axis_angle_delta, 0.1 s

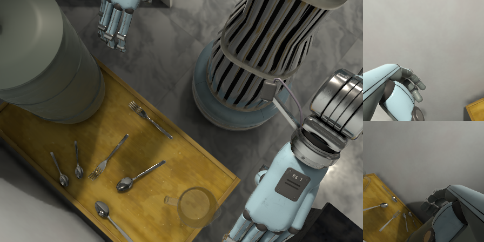R 314 -297 397, 0 0 -100, 100 0 0, 108, tips 16 23 126, 25 155 127, 7 155 127, -11 156 122, -28 156 103. L 562 94 522, 0 0 -100, -100 0 0, 104, tips 16 -23 126, 22 -155 127, 5 -131 128, -12 -139 126, -28 -148 109. Camera 586 -27 1091, -17 -9 -98, -48 88 1

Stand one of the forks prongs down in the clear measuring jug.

right position: 0.0 0.0 0.0
left position: 0.0 0.0 0.0; gripper: 7.5; index: -0.6 0.0 0.0; middle: 0.2 6.1 -4.5; ring: 0.1 7.6 -5.0; little: 0.9 8.8 -2.7
